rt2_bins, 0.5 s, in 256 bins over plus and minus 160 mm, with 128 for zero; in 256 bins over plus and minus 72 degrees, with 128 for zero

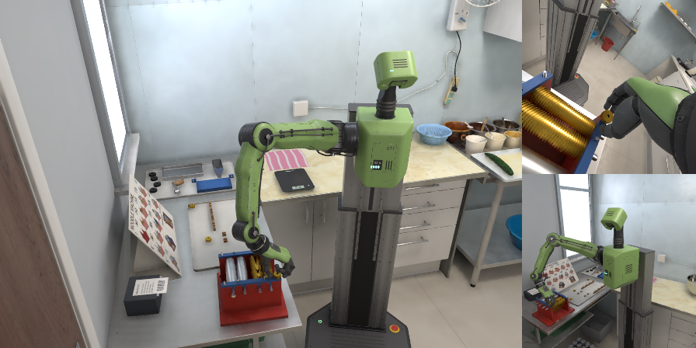R 410 -335 1001, 3 -4 -100, -35 94 -5, 32, tips 15 23 125, 23 70 126, 6 71 126, -10 40 66. Base. Camera 1461 -191 1973, -86 -15 -49, -15 99 -3

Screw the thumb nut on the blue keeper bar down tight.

0 128 129 128 138 120 161 187 128 133 128 128 124 128 128 123 128 128 128 128 128 128 128
